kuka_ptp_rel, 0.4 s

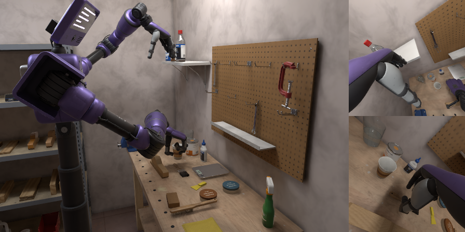R joints 51 -2 -76 80 13 -88 71, 716 157 98, -2 -6 -100, 100 4 -2, 21, tips 29 49 196, 29 116 198, 11 76 130, -17 70 116, -37 68 104. L joints 123 47 -80 105 84 -105 68, 690 350 807, 0 0 -100, -97 -25 0, 168, tips 26 18 216, 37 -182 218, 7 -183 219, -22 -184 213, -49 -181 180. Torso joints 733. Camera 177 -1476 811, 30 92 -24, 95 -32 -3

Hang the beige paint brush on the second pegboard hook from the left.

R: PTP_REL {A1 4.05, A2 -0.33, A3 -9.49, A4 -5.56, A5 5.87, A6 6.81, A7 7.90}
L: PTP_REL {A1 0.10, A2 -0.10, A3 0.03, A4 -0.23, A5 0.04, A6 -0.07, A7 -0.13}
SET_torso({t1 -1.9})
